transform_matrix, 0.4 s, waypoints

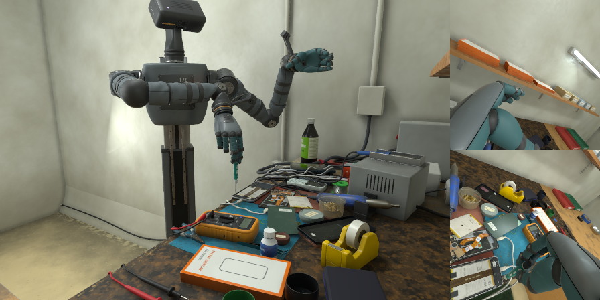R 357 154 128, 3 5 -100, 100 0 3, 2, tips 15 37 124, 25 55 126, 6 53 125, -10 42 59, -22 41 54. L 321 389 411, 79 -56 -24, -61 -76 -23, 96, tips 15 12 123, 21 -106 124, 4 -106 125, -13 -107 122, -28 -104 102. Camera 1174 -46 342, -96 20 -22, 20 98 -1
right matrix: -0.006 1.000 0.029 0.357 0.999 0.005 0.051 0.154 0.051 0.029 -0.998 0.128; gripper: 0.002; thumb: 0.015 0.037 0.124; index: 0.025 0.055 0.126; middle: 0.006 0.053 0.125; ring: -0.010 0.042 0.059; little: -0.022 0.041 0.054
left matrix: 0.056 -0.612 0.789 0.321 -0.328 -0.757 -0.565 0.389 0.943 -0.227 -0.243 0.411; gripper: 0.096; thumb: 0.015 0.012 0.123; index: 0.021 -0.106 0.124; middle: 0.004 -0.106 0.125; ring: -0.013 -0.107 0.122; little: -0.028 -0.104 0.102

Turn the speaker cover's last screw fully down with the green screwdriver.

right matrix: -0.647 0.763 -0.006 0.359 0.761 0.646 0.056 0.156 0.046 0.031 -0.998 0.128; gripper: 0.000; thumb: 0.016 0.043 0.122; index: 0.023 0.051 0.125; middle: 0.006 0.051 0.124; little: -0.021 0.041 0.053
left matrix: 0.055 -0.612 0.789 0.322 -0.328 -0.757 -0.564 0.387 0.943 -0.228 -0.243 0.411
